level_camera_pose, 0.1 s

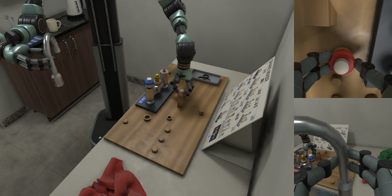R -352 350 640, 97 17 -18, -19 0 -98, 13, tips 0 -15 144, 12 15 145, -12 14 145. L 156 663 846, 0 100 0, -86 0 51, 34, tips 0 25 144, 12 -26 146, -12 -26 146. Base. Camera 717, -2 64 77, 100 3 0
R412587410597517482481500402013t500500500i500500500m500500500 L539666461500600500414500551034t500500500i500500500m500500500 B500500500

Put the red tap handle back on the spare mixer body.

R412587410597517482481500402000t500531482i500471485m500471485 L537655463500600500414500551019t500463480i500532487m500531487
